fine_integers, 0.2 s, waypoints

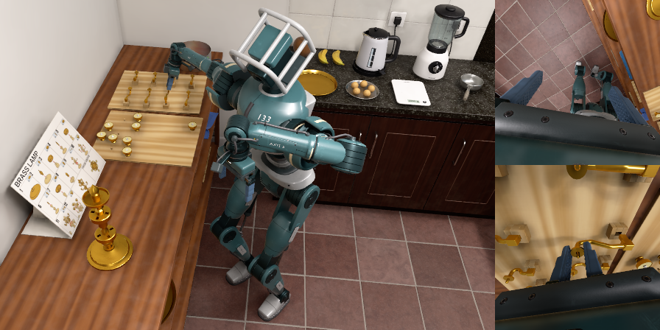R -25 -794 77, 28 -9 -96, 46 88 6, 21. L 381 228 443, 0 0 -100, 0 -100 0, 110. Base. Camera 992 944 1407, -49 -54 -68, -76 64 4
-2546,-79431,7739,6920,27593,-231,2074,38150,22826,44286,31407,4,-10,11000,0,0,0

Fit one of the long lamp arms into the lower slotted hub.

-770,-77232,11226,4502,28103,271,9,38168,22847,44262,31405,3,-8,11000,9,17,2
